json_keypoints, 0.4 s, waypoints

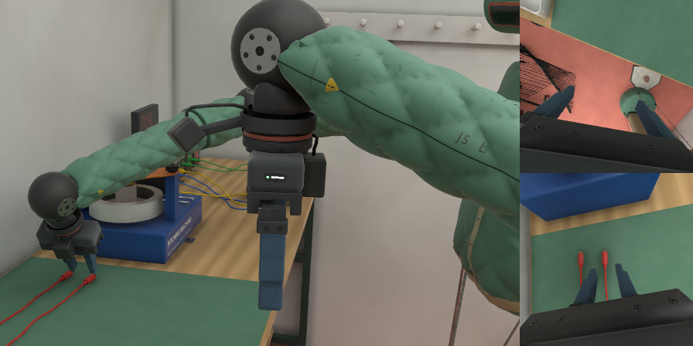R 954 54 55, -4 -50 -87, -100 8 0, 33. L 562 630 331, 0 0 -100, 0 -100 0, 110. Base. Camera 556 1166 572, 4 -96 -26, -100 -5 3
{"right": {"points": [958.7, 113.6, 159.4, 980.0, 51.6, 55.5, 927.6, 55.9, 55.5]}, "left": {"points": [561.5, 629.7, 450.8, 561.8, 564.8, 330.8, 561.3, 694.8, 330.9]}, "base": [0.0, 0.0, 0.000]}

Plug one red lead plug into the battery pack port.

{"right": {"points": [964.1, 84.5, 132.9, 980.2, 21.5, 29.1, 931.0, 28.5, 29.1]}, "left": {"points": [561.4, 628.2, 451.7, 561.8, 563.5, 331.5, 561.3, 693.4, 331.8]}, "base": [0.0, -0.1, 0.000]}
